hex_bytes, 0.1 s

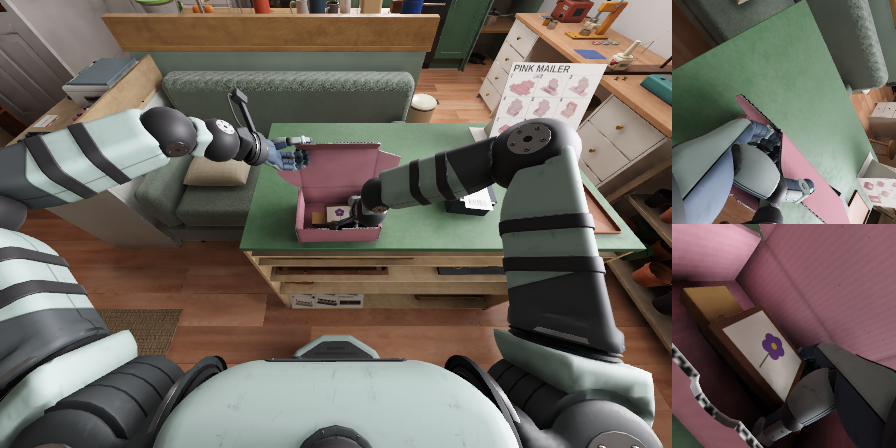R 55 578 394, 0 100 2, -10 -2 100, 81, tips 13 -9 103, 18 84 105, 3 92 104, -11 90 102. L -72 352 442, 92 12 37, 26 -90 -35, 45, tips 15 -9 105, 17 -66 105, 3 -67 105, -11 -66 102. Base. Head 0 57. Camera 1441, 0 84 54, 100 0 0

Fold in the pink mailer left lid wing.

8008008008008008002298008008008008008008008008008008008007A17B07FB7DA82589296080280F7FD8008008008008008008007EA800800800800800800
